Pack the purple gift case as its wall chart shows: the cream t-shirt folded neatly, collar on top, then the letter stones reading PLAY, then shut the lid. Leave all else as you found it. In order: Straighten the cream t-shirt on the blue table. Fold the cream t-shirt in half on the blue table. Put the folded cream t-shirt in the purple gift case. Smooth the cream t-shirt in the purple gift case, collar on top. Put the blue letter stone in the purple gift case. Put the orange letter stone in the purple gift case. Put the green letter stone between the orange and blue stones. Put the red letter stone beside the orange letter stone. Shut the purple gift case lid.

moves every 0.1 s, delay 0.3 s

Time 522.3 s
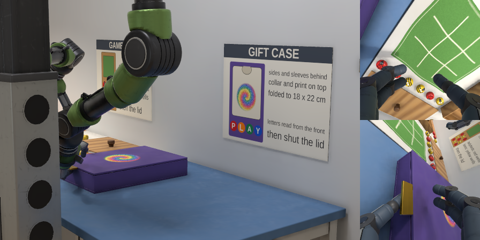C509 R423591658501540591544418536042t500470645i512529647m488529647e483508564 L394570728502599512405498530043t500530645i512470647m488471647e388508633

R500509499
R500507499
R500506499
hold
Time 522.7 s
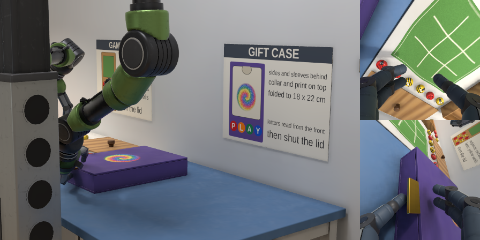C509 R423595658501541591544418536041t500470645i512529647m488529647e482509565 L394570728502599512405498530043t500530645i512470647m488471647e388508633

hold
hold
hold
R500499498
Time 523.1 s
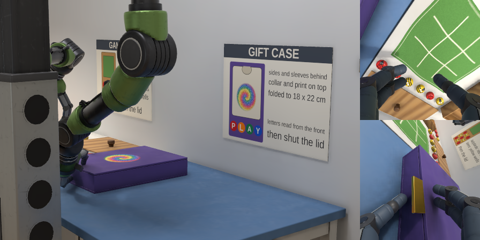C509 R422597658501541591544418536042t500470645i512529647m488529647e481509566 L394570728502599512405498530043t500530645i512470647m488471647e388508633

R499499497
R498498494
R497496492
R497495489
R497495487
R495495484
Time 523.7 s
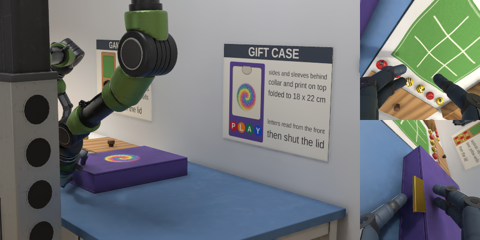C509 R422597657501541591545418536042t500470645i512529647m488529647e481509566 L394570728502599512405498530043t500530645i512470647m488471647e388508633

R495495482
R496494480
R499493480
R503490480499501501500
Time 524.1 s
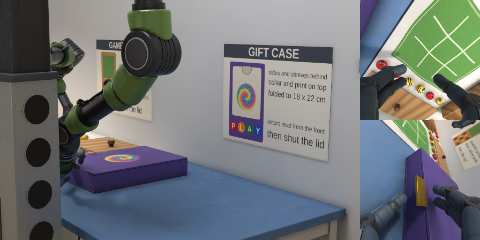C509 R421595654501541591545418536042t500470645i512529647m488529647e483508565 L394570728502599512405498530043t500530645i512470647m488471647e388508633

R507488481497502501500
R507491486497502501500
R505494492
hold
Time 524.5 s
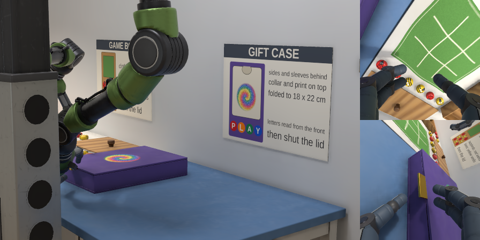C509 R421593647501541591545418536042t500470645i512529647m488529647e487508563 L394570728502599512405498530043t500530645i512470647m488471647e388508633

hold
hold
R506491491498502501500t500495500i500504500m500504500
R514481483495504502500t500487500i500513500m500512500
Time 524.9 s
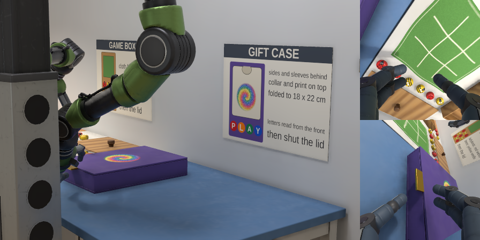C509 R422591645502543590546420538042t500470645i512529647m488529647e491507561 L394570728502599512405498530043t500530645i512470647m488471647e388508633

R521472475493505503500t500479500i500521500m500520500
R524468472492505503500t500480500i500521500m500521500
R526468471492506502500
R527469471491507502500
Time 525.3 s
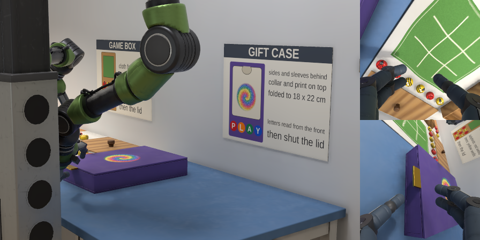C509 R425588642504546589548421539055t500463645i512535647m488535647e494506560 L394570728502599512405498530043t500530645i512470647m488471647e388508633

R529471472490507501500
R532473474489507501500m500501500
R535474475488508501500
R539475476488508501500
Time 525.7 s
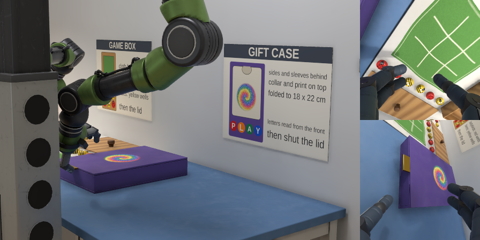C509 R433578632508555583553427543089t500447645i512552647m488553647e505502554 L394570728502599512405498530043t500530645i512470647m488471647e388508633

R542475477488508501500
R544475478489508501500
R545477479489507500500
R543479481490507500500
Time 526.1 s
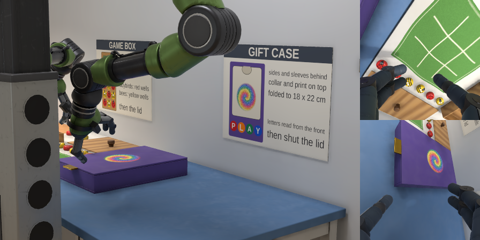C509 R445570624513565574557434548089t500446645i512553647m488553647e514496545 L394570728502599512405498530043t500530645i512470647m488471647e388508633

R536483484492506500500
R527487488494505501500
R516492492
R508496497498501500500
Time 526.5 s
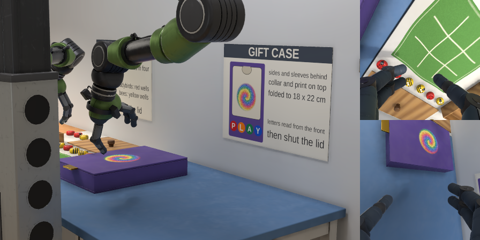C509 R459563618519574565562440551089t500446645i512553647m488553647e513489528 L394570728502599512405498530043t500530645i512470647m488471647e388508633

R503498499
hold
hold
hold
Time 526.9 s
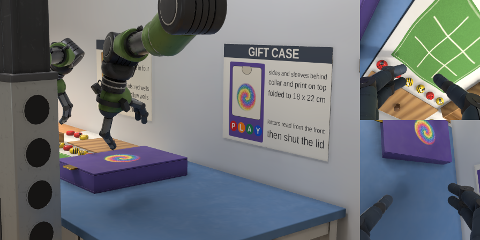C509 R465560615520577561564443552089t500446645i512553647m488553647e504485517 L394570728502599513405498530043t500530645i512470647m488471647e388508633

hold
hold
R500500501
hold
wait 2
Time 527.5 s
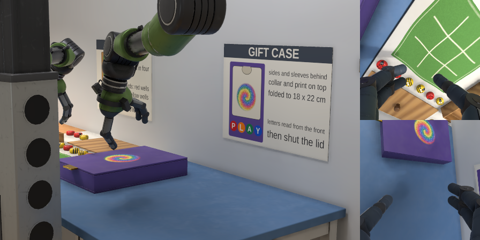C509 R465560615520577561564443552089t500446645i512553647m488553647e503485516 L394570728502599512405498530043t500530645i512470647m488471647e388508633

hold
hold
hold
hold
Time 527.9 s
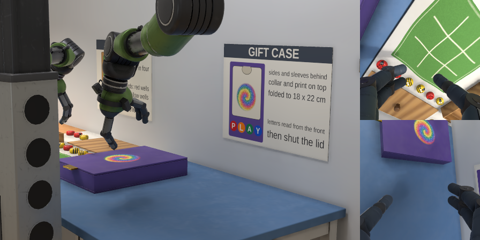C509 R465560615520577561564443552089t500446645i512553647m488553647e503486516 L394570728502599512405498530043t500530645i512470647m488471647e388508633

hold
hold
hold
hold
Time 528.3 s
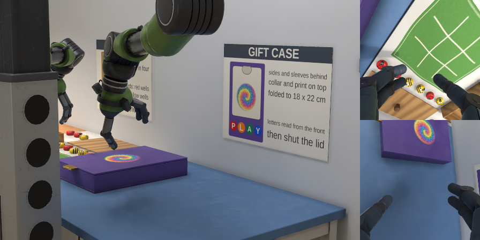C509 R465560615520577561564443552089t500446645i512553647m488553647e503486516 L394570728502599512405498530043t500530645i512470647m488471647e388508633

hold
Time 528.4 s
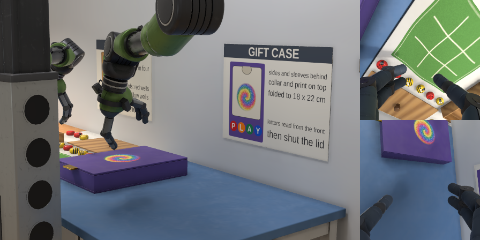C509 R465560615520577561564443552089t500446645i512553647m488553647e503486516 L394570728502599512405498530043t500530645i512470647m488471647e388508633

hold
hold
hold
hold
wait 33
done
